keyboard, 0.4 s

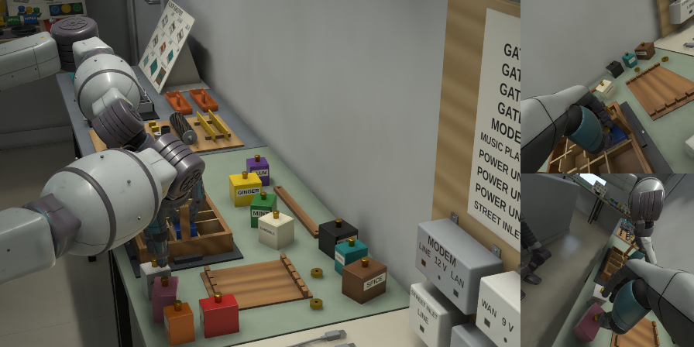R -208 721 1297, 0 100 0, -26 0 97, 31, tips 22 32 153, 33 84 154, 10 83 155. L -190 761 1528, 0 100 0, -95 0 -32, 6, tips 22 -45 153, 34 -71 155, 9 -71 155. Base. Camera 1708, -1 40 92, 100 2 0

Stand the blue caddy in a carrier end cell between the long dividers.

R> a14 f12 w44 L> z2 thumb 0 6 1 index 1 -3 1 middle 0 -3 1
